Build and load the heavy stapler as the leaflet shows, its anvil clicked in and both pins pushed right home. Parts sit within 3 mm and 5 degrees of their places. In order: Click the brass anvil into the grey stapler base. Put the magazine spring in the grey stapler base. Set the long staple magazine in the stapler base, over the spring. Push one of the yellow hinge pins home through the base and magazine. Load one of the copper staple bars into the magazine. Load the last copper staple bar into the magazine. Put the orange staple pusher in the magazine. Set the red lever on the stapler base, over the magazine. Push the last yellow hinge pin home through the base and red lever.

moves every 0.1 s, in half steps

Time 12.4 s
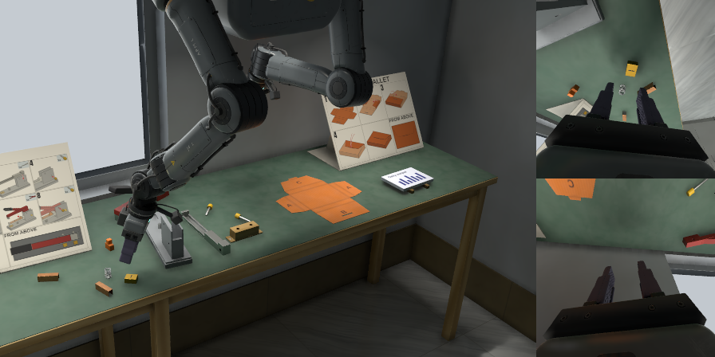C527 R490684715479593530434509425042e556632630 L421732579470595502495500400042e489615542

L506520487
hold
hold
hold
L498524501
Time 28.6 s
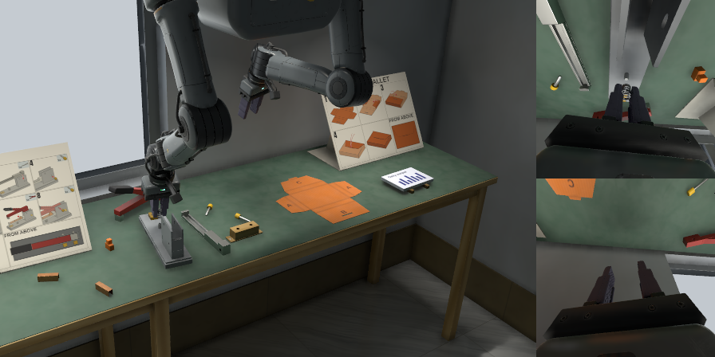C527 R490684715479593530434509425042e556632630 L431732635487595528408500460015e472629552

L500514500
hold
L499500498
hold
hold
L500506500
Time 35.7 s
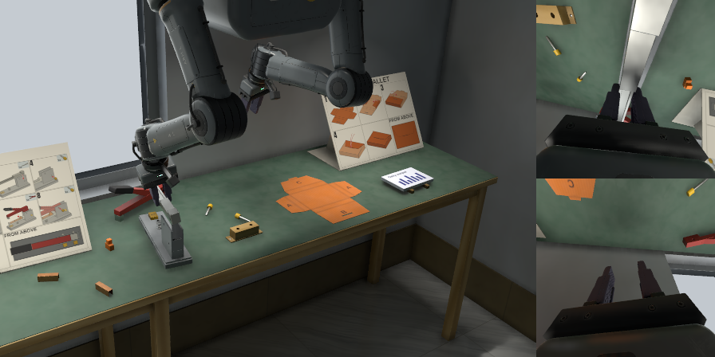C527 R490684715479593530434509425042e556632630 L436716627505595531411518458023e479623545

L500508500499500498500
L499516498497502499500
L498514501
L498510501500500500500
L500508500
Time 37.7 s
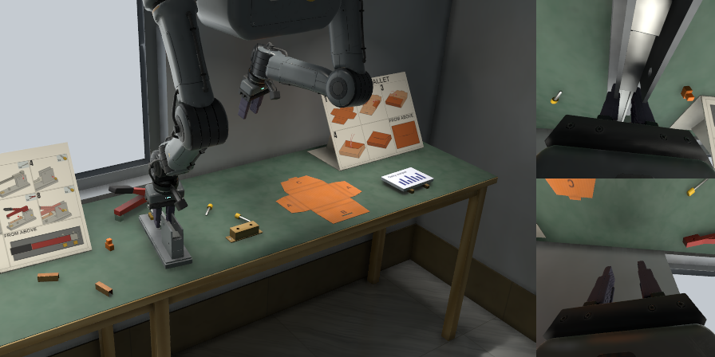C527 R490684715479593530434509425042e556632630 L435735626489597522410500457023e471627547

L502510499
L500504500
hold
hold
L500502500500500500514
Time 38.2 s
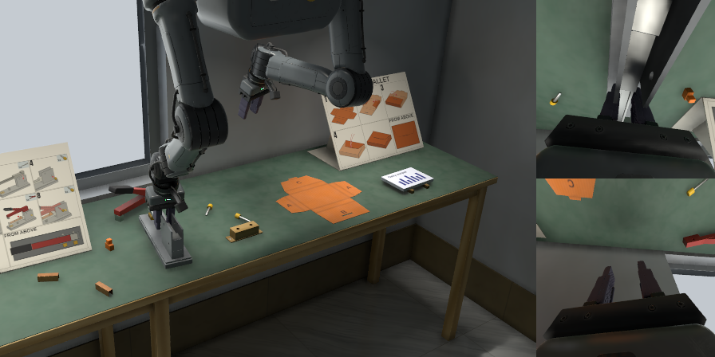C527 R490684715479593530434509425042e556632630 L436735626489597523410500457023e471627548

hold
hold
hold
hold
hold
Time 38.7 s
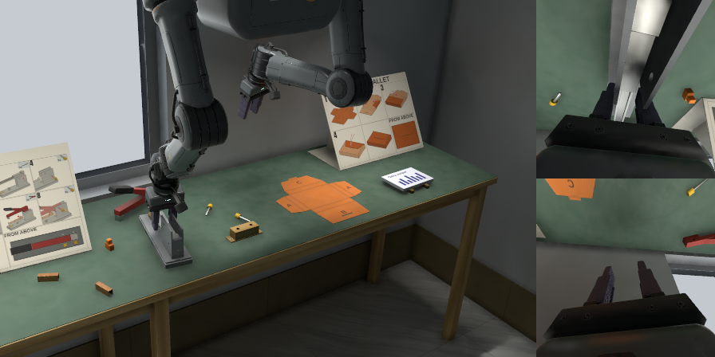C527 R490684715479593530434509425042e556632630 L436736626489597523410500457037e471627548

L501496502
L506474504498508501500
L514454510499520503500
L532464525498550505500
L552486541496578508500
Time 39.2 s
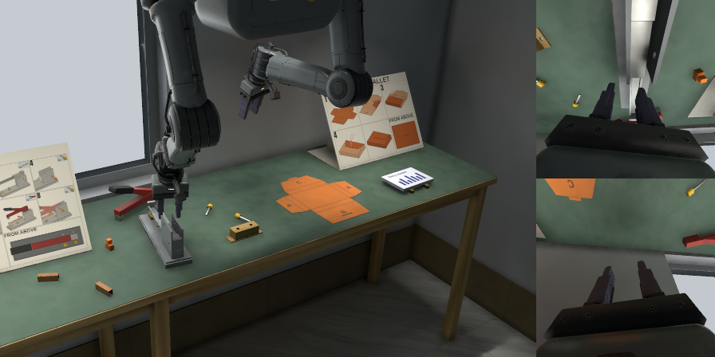C527 R490684715479593530434509425042e556632630 L441729630493597524401496484037e467626544

L558502552498590511500
L562510550500592513500e436520522
L563512548501594510500e442520533
L564510550500594506500e445522542
L561510549501594502500
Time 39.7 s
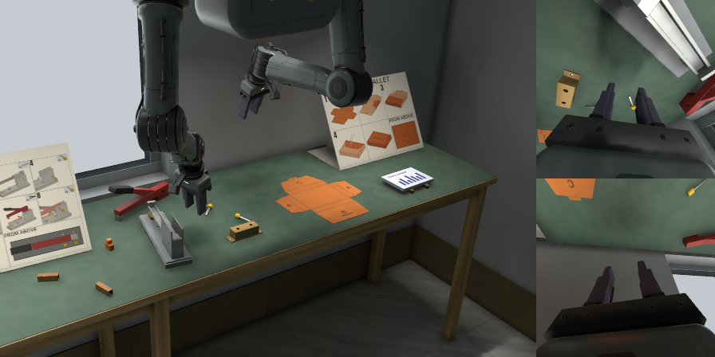C527 R490684715479593530434509425042e556632630 L458731644506597525427487567037e450632551

L563510548500594500500
L564512543495594498500
L564510543492594496500
L561510542490594495500
L558510539489590498500
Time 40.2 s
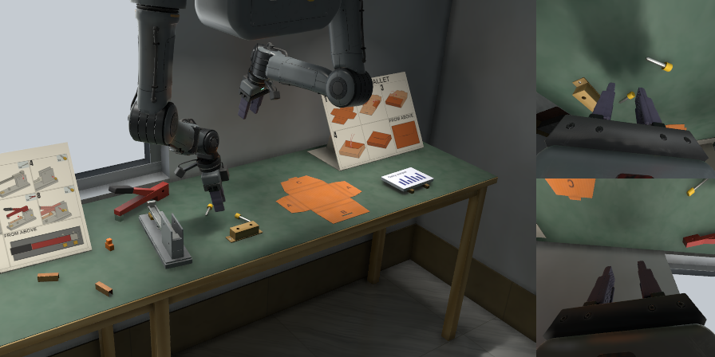C527 R490684715479593530434509425042e556632630 L475735656522597505507493600037e441638575

L550506535489582500500e513502616
L542504530492570501500
L533504522494552500500
L520504516494536502500
L509502507496518501500
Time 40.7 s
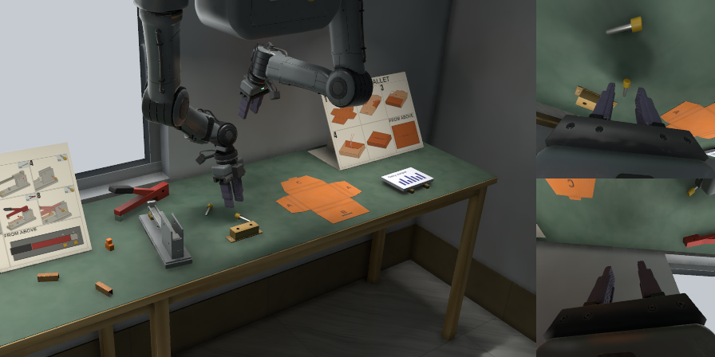C527 R490684715479593530434509425042e556632630 L484736662518598487557500582037e444637600

L503500503
hold
hold
L502524499502494499500
L504550499502488499500
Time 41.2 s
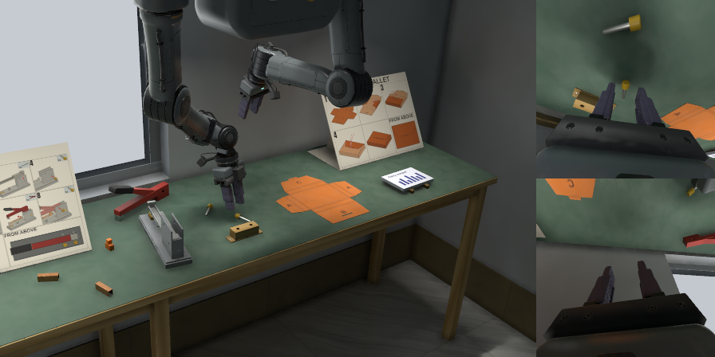C527 R490684715479593530434509425042e556632630 L484740662519597488555500584037e445636602

L502552499500490500500
L501540502
L498524501
hold
hold
hold
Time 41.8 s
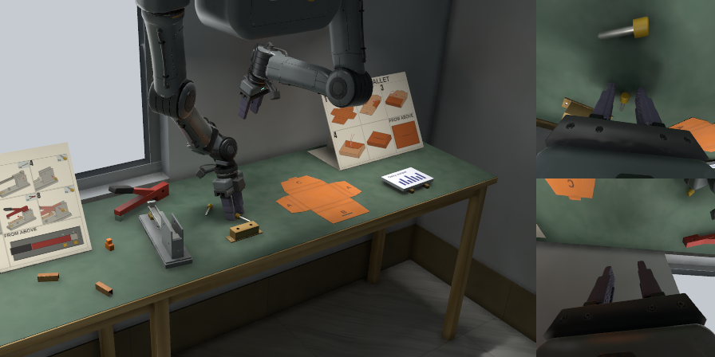C527 R490684715479593530434509425042e556632630 L484747662519597488552500585037e447634609

R500500500500500500480 L502500499500500500462
hold
hold
hold
hold
hold
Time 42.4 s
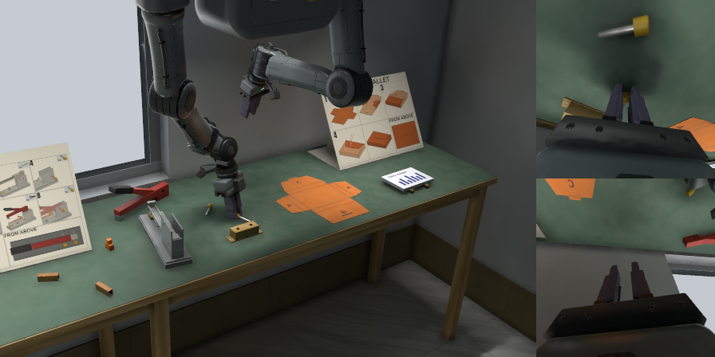C527 R490684715479593530434509425022e556632630 L484747662519597488552500585014e447635608

hold
hold
L498496501
L499474503507498502500
L499456503511498502500
Re513500508 L499466498509498501500
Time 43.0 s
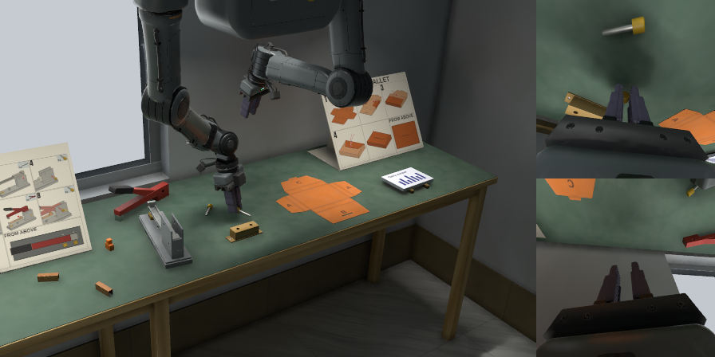C527 R490684715479593530434509425022e556632630 L484741662518598494551496586014e444636602

Re525500517
Re530500519 L501496504
R494506483500494500500 L492470496508496504500
R486514458498488501500 L482434485517490505500
R478526429498480501500 L467424461520484504500
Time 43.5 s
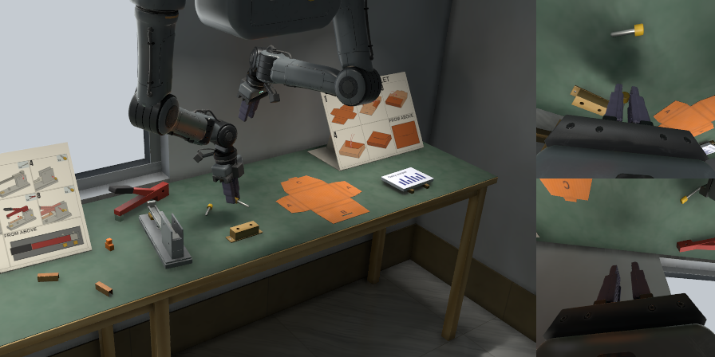C527 R488686709477593528439508421022e561631631 L482731660516599504546489588014e439637591

R470536409498472501500 L451434443518474502500
R468540395496466501500 L440452425515468501500
R466540389496466501500 L433468417513468500500
R466540389498466501500 L430476414510466499500
R466542391498466501500 L428478415508466499500
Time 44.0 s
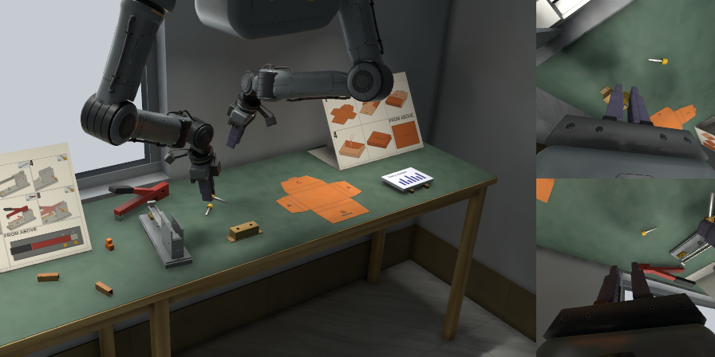C527 R479698680469594517467506406022e567625622 L464720639512597520519478596014e421630559

R466542389496466501500e507490485 L427480413509466501500
R466540389496464501500e502492487 L427480413509466501500
R466540389496464501500 L427480413507468502500
R466540391499466503500 L428480415505468502500
R466540391499466503500 L428480415505466502500
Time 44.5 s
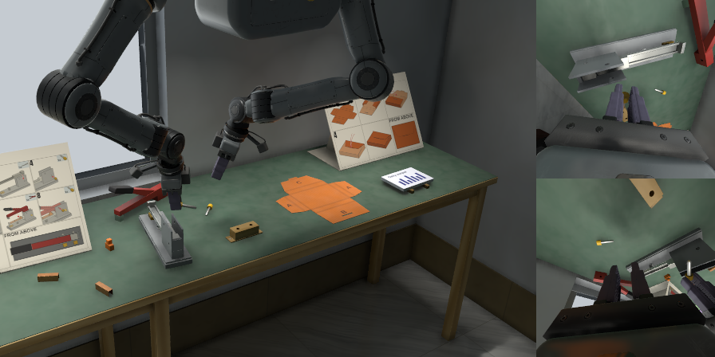C527 R470709649464593504499504400022e568624621 L444714615503596529488472595014e408612536

R468542388496466501500 L427480413503466503500
R468540388496466501500 L427488413504468501500
R468540388496466501500 L430502414508470497500
R468542390496466501500e460510495 L443534429512478492500
R470546394496466501500e452510496 L466572457518490483500
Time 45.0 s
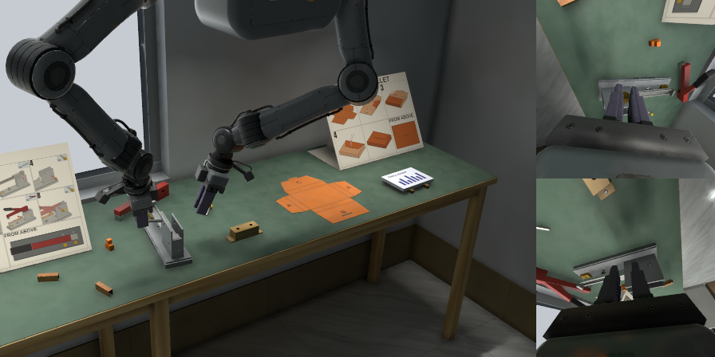C527 R460721618465593490532501405022e560626621 L427717593499593536463466586014e400594525

R476554411496472501500e451516511 L488590483521500480500
R485566446498482501500e452524533 L501586497519504481500
R488562472498492501500e456524543 L511566507514506485500
R483542487498498501500e459518535 L521540512509506490500
R483522493e470512523 L518518509
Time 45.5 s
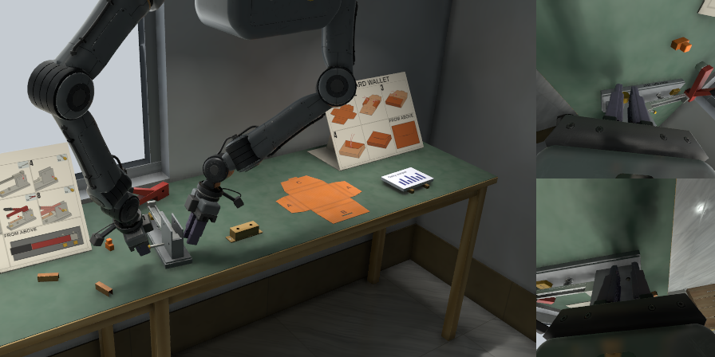C527 R455735606466593484543500410022e547631628 L429735594513586549461459583014e407606530

R490508497e487506511 L510506503
L503500501
hold
hold
R501498496 L500500500502500499500
R500496494e500504506 L504500501
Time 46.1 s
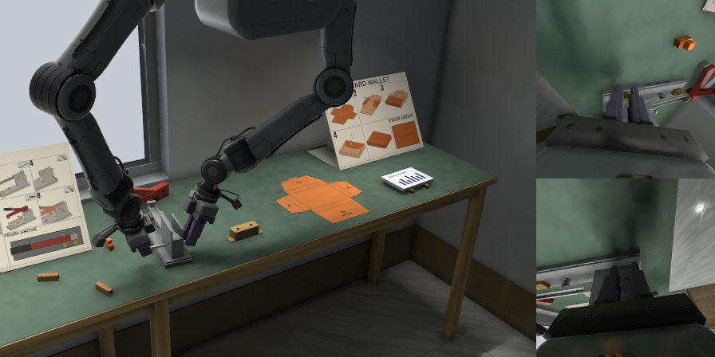C527 R455736606466593484543500410022e545632629 L429735594513586549461459582014e407607530

R498496494e498506511 L509500501
R496500499502500499500e496506512 L513500506
R493500498 L513498508
R493500498 L515498507
R494500496 L520500508
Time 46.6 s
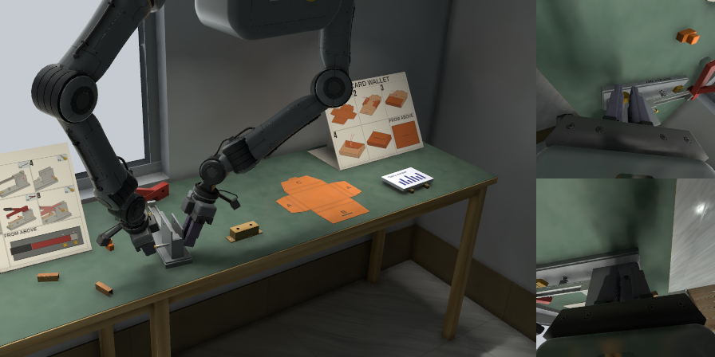C527 R454735604466593485543501410022e545633631 L432735595512586549461459582014e408607530

L527500512
R493496498 L527500512
hold
hold
hold
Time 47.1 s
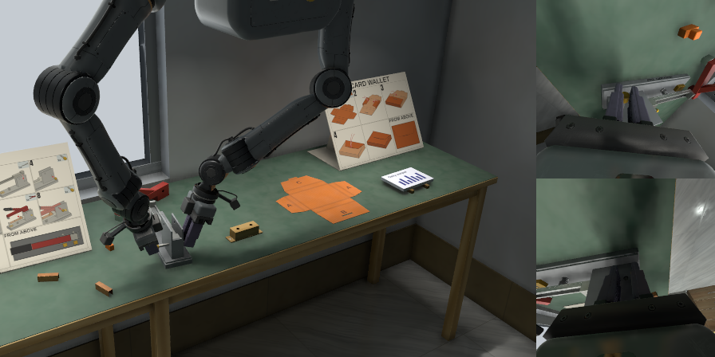C527 R454736604467593485543501410022e544633631 L433735596511587549461459582014e409608530

L525500510
L532500514
L535500515
R492498496 L532500514
R490498497 L532500514
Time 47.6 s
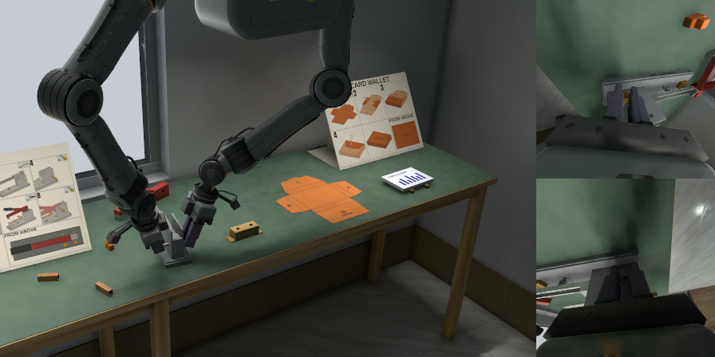C527 R454736604467593485543500410022e544633631 L437735598511587549461459582014e411609530

R488496496e493502509 L531500515
Re492504513 L530500513
R486496496 L528500514
L525500510
hold
hold
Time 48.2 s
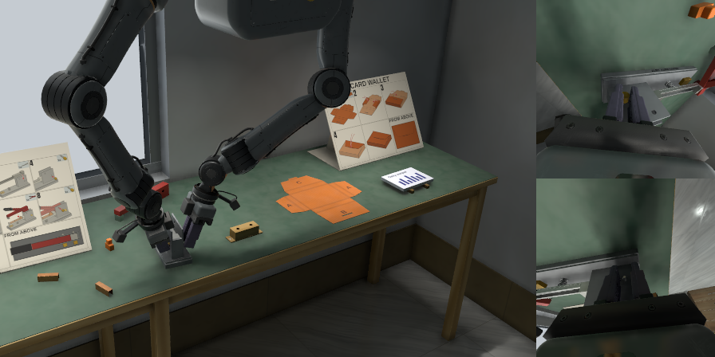C527 R454736604468593485543500410022e543634633 L440735599511587549461459582014e412610530

R493494498 L512500504501502496519
R499494503 L504500501
R501496502
L503500501501500497500
hold
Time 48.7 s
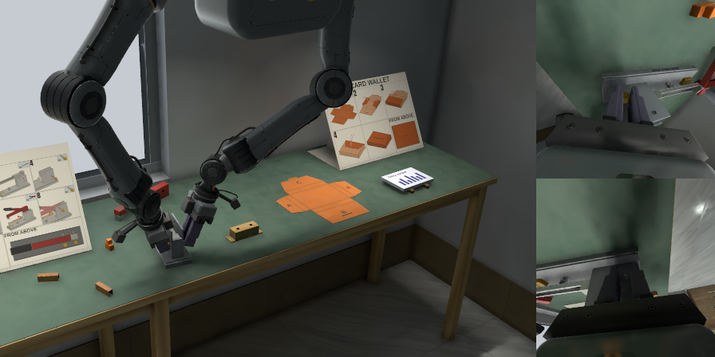C527 R454735604466593485543501410022e545634633 L440735599513586549461459583021e412610531

hold
L502500499
hold
hold
R505498502 L499498498500498500500
R523484507 L487490486498490501500
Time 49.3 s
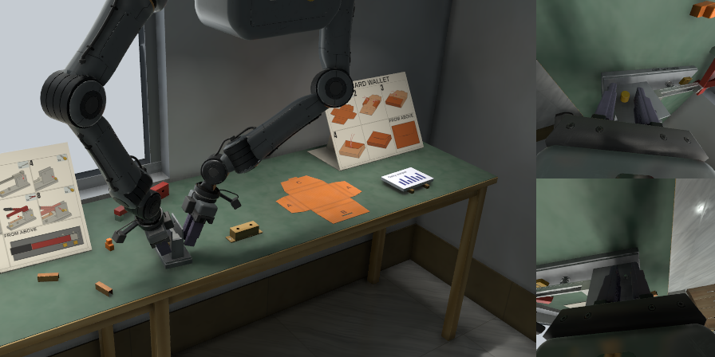C527 R455735605466593485543501410022e545634633 L440735599512586549459459582033e412610530

R547470513 L469482471496476501500
R579462515501500497500 L458486459489448500500
R603462517 L453498455485424499500
R616462517503500497500 L455504454484414497500
R616464517 L454504452483410495500
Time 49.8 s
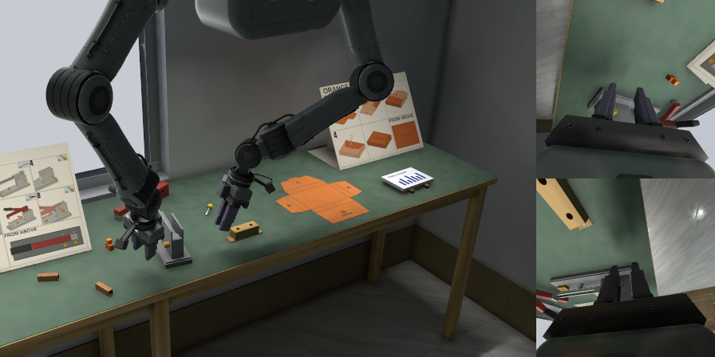C527 R480724609468594486543501410022e571630637 L428733587487592537418469548033e417606523

R600466514501500497500 L451502451486410490500
R587472514503500497500 L456502452491412486500
R565480509 L457502456499414484500
R546486505 L459504455504416482500
R522492503 L460502457511418482500
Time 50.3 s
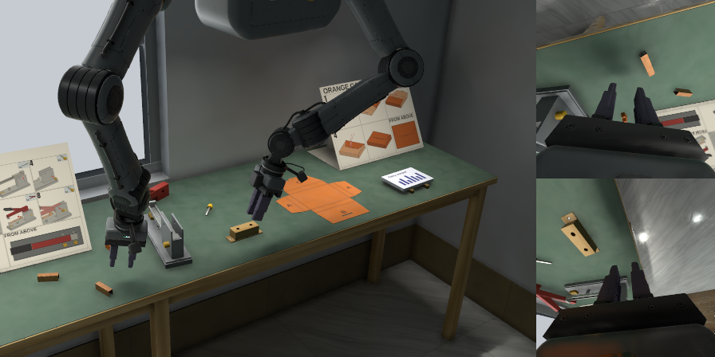C527 R499718612469594487543502410022e589622643 L416734574479596519406485471033e424604518

L461502461516420484500
R500500500 L465502466518430490500
L471500470514440493500
L479500477511454496500
L485500486508468497500
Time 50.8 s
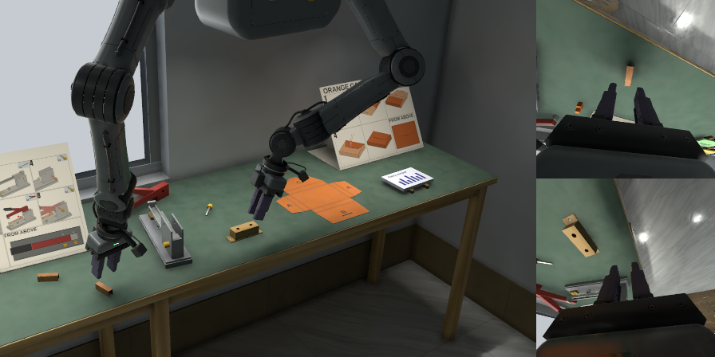C527 R499718612469594487543502410022e590622643 L408734566476595519436499423033e430601515

L491500493504484499500
hold
hold
hold
L501526502
L501550502
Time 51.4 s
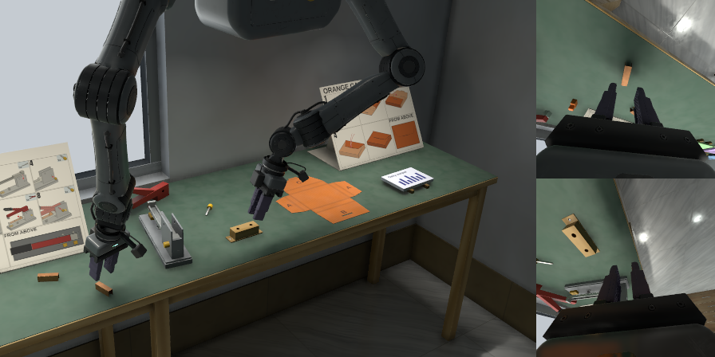C527 R499718612469594487543502410022e590622643 L407736565476595519439500421033e432603516

L502552506
L501540504
L498522501
hold
hold
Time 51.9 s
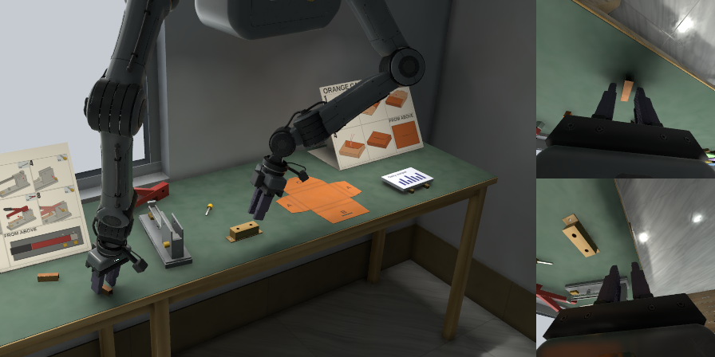C527 R499718612469594487543502410022e590622643 L407745566476595519439500421033e434610521

hold
L500500500500500500475
hold
hold
hold
hold
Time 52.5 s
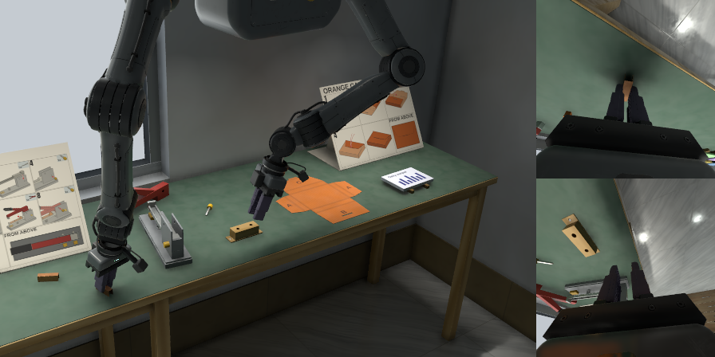C527 R499718612469594487543502410022e590622643 L407745566476595519439500421012e434610521

hold
L500496500
L502476506
L505454520500502500500
L511452556502508499500e481480488
L517462592502514499500
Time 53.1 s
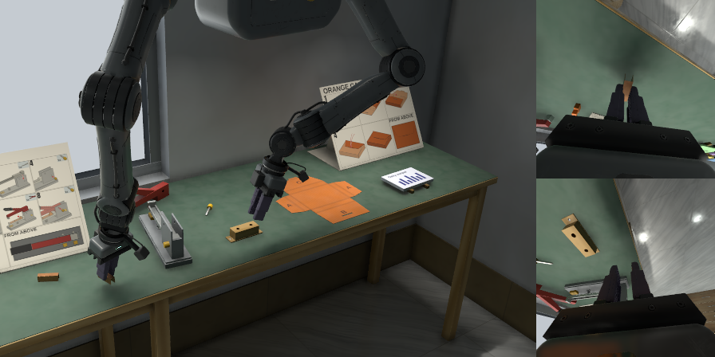C527 R499718612469594487543502410022e590622643 L409737572477595520437501422012e432606518

L522474613502516499500
L526482618503518497500
L526486618504518494500
L524486617504518494500
L526484618507520491500
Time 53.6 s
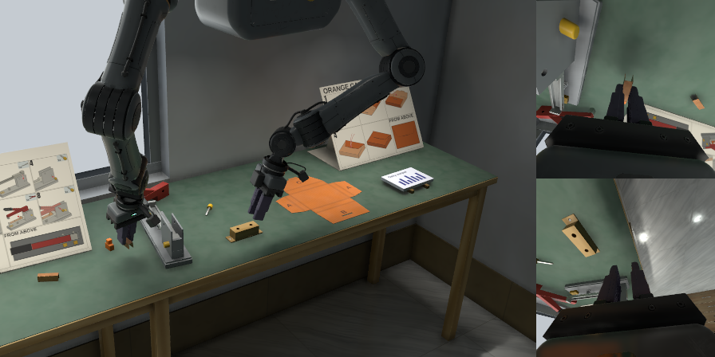C527 R499718612469594487543502410022e590622643 L415732604483595526425505434012e431615526

L528484617509522489500
L527486615510522486500
L529486615512522485500
L525486603510520486500
L522486588506518487500
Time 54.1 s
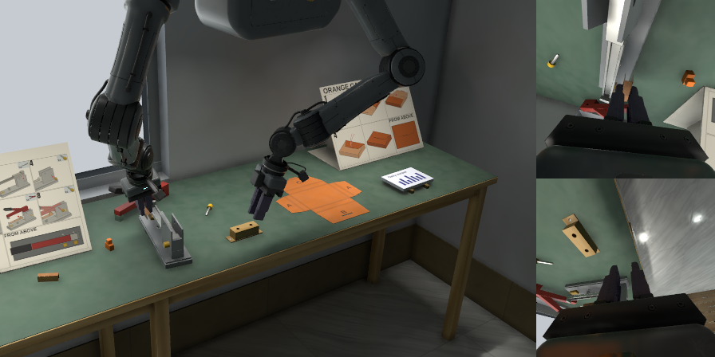C527 R499718612469594487543502410022e590622643 L423728635501593536415520452012e429625541

L516490564505514490500
L511494545504508492500
L505498521
L503498508502502499500
hold
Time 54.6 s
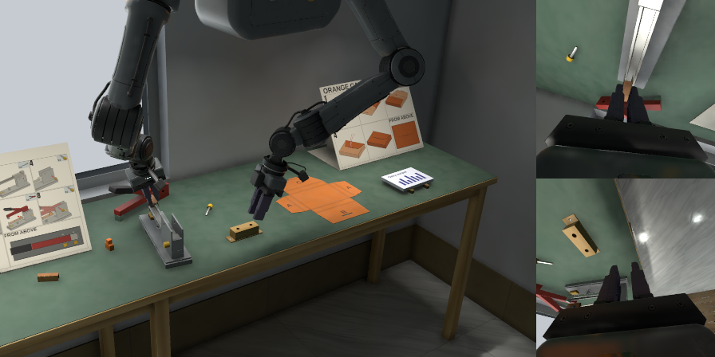C527 R499718612469594487543502410022e590622643 L426726646509592539413526459012e427629549

L499500498500500500500
L498502501
L500514500
L502524499
L502522499
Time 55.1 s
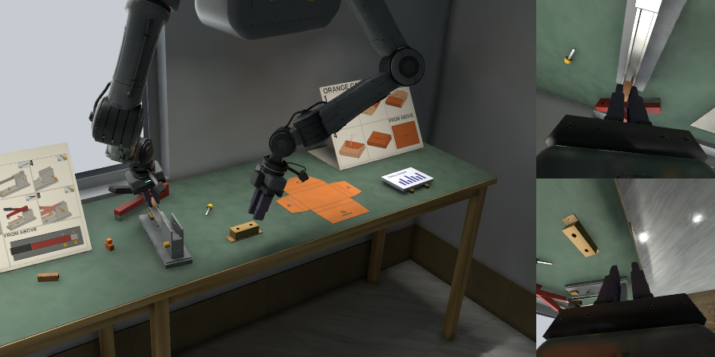C527 R499718612469594487543502410022e590622643 L426729646509592539413526459012e428629550

L500516500
L498508501
L497504499
L497500499498500501500
L497500499497500503500
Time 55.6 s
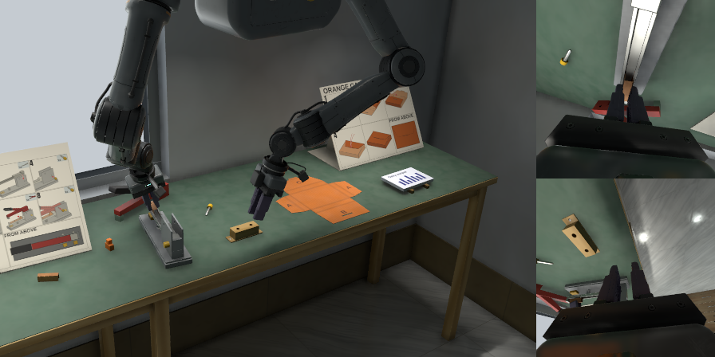C527 R499718612469594487543502410022e590622643 L425731646509592538413525459012e428630551

L501502502494500513500
L503504501490500520500
L503504503490500525500
L503504503490500525500e498506513
L503504501491500518500
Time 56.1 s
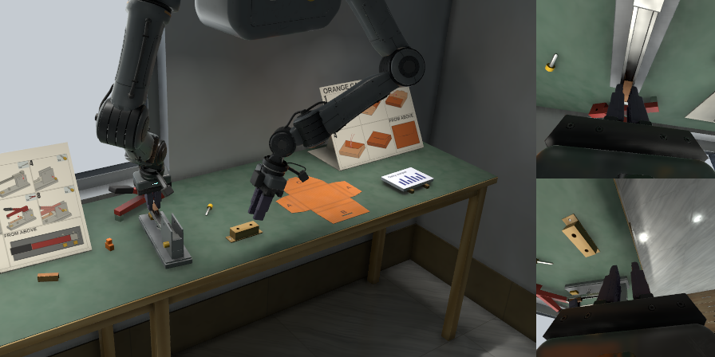C527 R499718612469594487543502410022e590622643 L426732646492595530410506457012e429631553

L501504502493500511500
hold
L500502500499500503500
hold
hold
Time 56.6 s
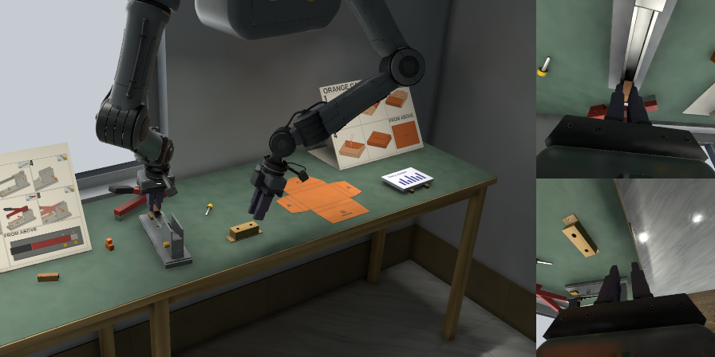C527 R499718612469594487543502410022e590622643 L426733646487595527410500457012e429632555

L500500500500500500521
hold
hold
hold
hold
hold
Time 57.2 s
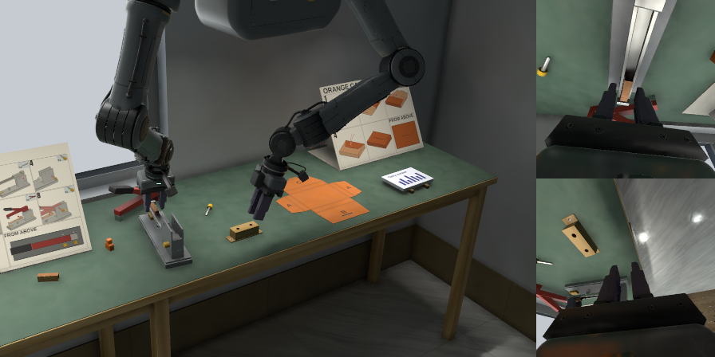C527 R499718612469594487543502410022e590622643 L426733646487595527410500457033e429632555

L500496500
L496476495500498500500
L487458486502492499500
L463466456502478499500
L443484427502464499500
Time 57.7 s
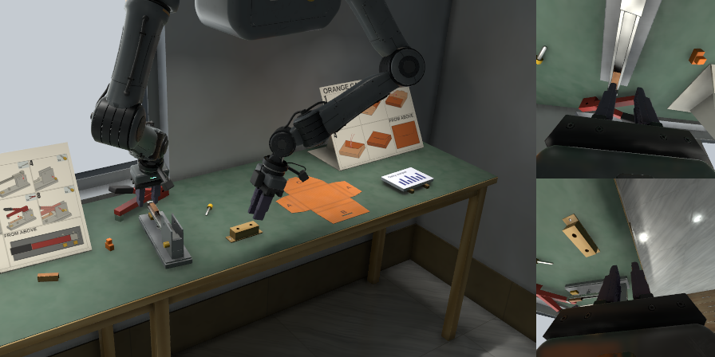C527 R499718613469594487543502410022e590622643 L420726640484595527415501447033e428629548

L429500412502456499500
L427510411502454499500
L427512411502454499500
L426512409502454499500e508478463
L426512409501454502500e507480470
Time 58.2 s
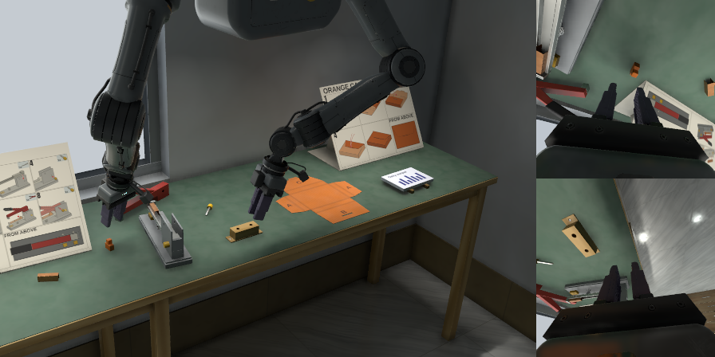C527 R499718612469594487543502410022e590622643 L400728615474595519446502416033e431622535

L429512410501454502500e511484477
Re498502505 L431514410501452502500e515490482
L428514409499452503500
L429512410499454503500
L432510414499456503500
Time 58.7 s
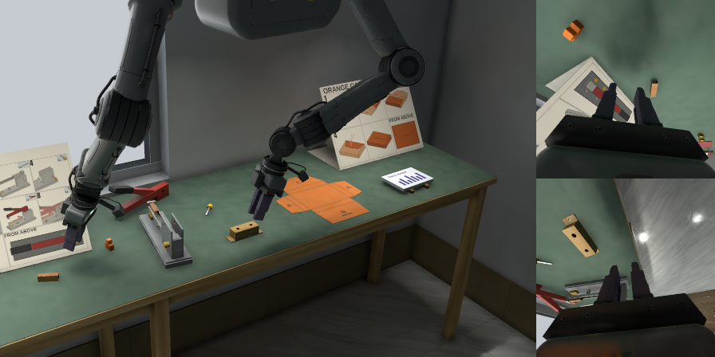C527 R499718612469594487543502410022e590622644 L380732590467594506488502401033e435619530

L441510421496460501500
L449508433498466501500
L462506452498474501500
L476504466498482501500e495502504
L488502483
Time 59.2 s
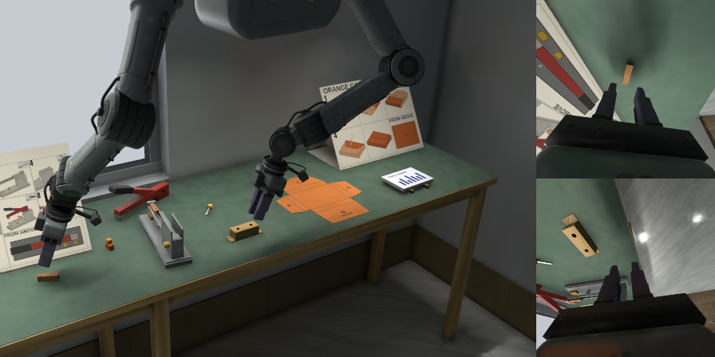C527 R499718612469594487543502410022e590622644 L369734575466594495514500401033e436620532

L494500494
L500500500500498500500
L501500502
L501504502
L500526500500502500500
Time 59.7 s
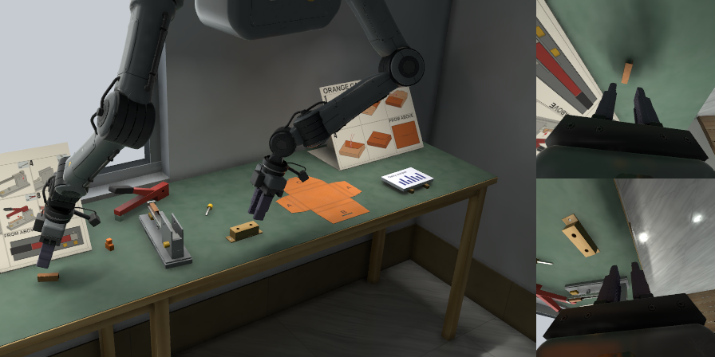C527 R499718612469594487543502410022e590622644 L369735575466594495515500401033e436621532

L501546504
L504550505
L503542503
L500524500
hold
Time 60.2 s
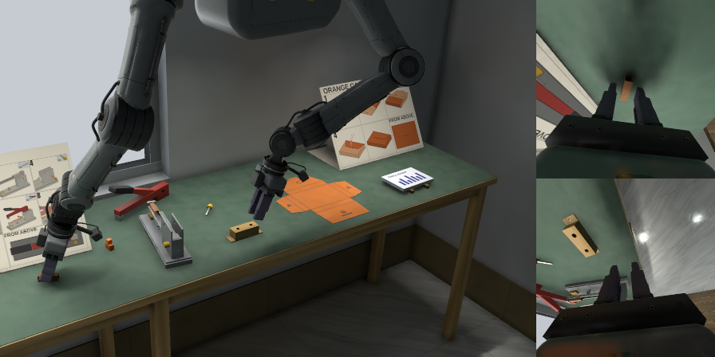C527 R499718612469594487543502410022e590622644 L369745576466594496515500401033e434625539

hold
hold
L500500500498500501476
L500500500
hold
hold
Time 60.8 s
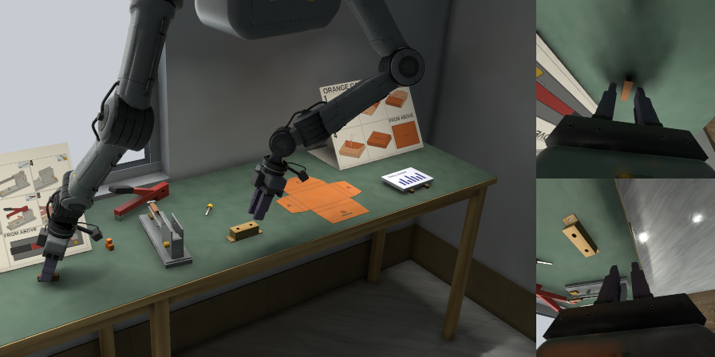C527 R499718612469594487543502410022e590622644 L369745576466594495514500401029e434625540

hold
hold
L501496502500502500500
L506474504502504499500
L515452514502508499497
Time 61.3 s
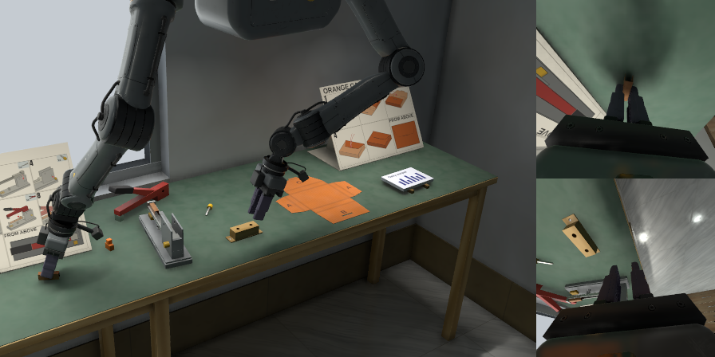C527 R499718613469594487543502410022e590622644 L370743576466594496513500401012e435624538

L542452541502524499497e506472458
L567464570506542498497
L582476584508550497505
R500500500 L587482586508552497500
L588486588508552497500
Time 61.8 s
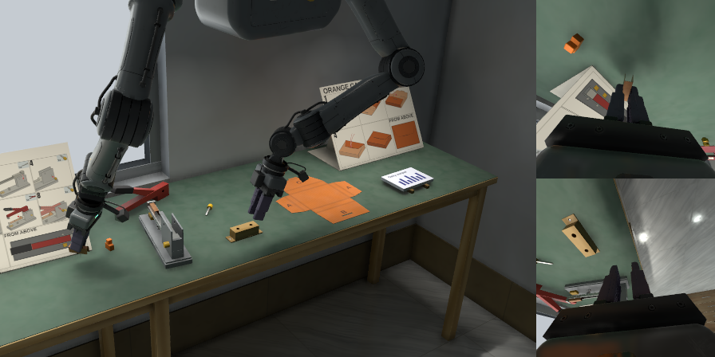C527 R499718612469594487543502410022e590622644 L388733594469594512476505403012e436619529

L588488588508552497500e485498501
L590486587511554494500
L592486587512554492500
L591486585512554492500
L590486583511554490500
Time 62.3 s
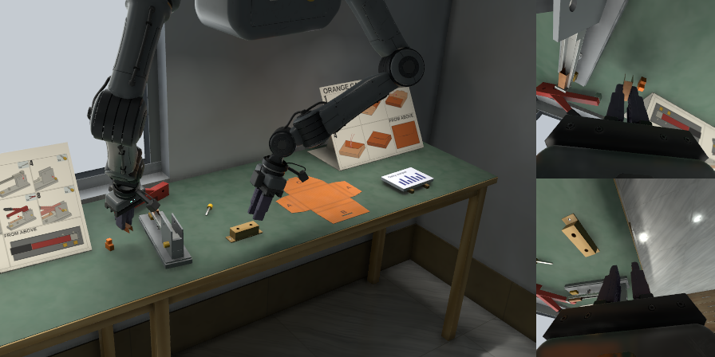C527 R499718612469594487543502410022e590622644 L413729618486593533432515428012e432619531

L581486576509548490500
L570488562507540491500
L554492547506532492500
L536494532504522494500
L518496515
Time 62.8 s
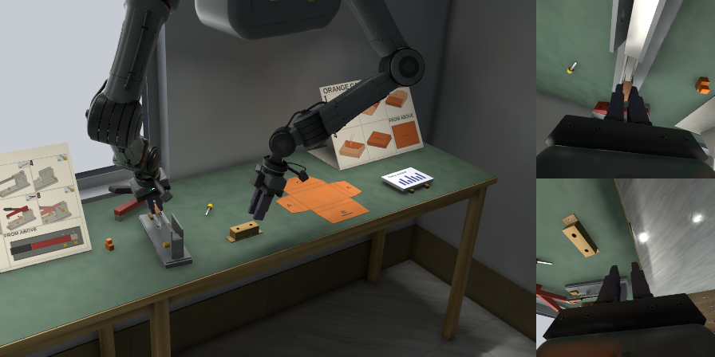C527 R499718612469594487543502410022e590622644 L431726634506591541413525458012e429623538

L504500505499502498500
L500500500
hold
L499502498
L500514500
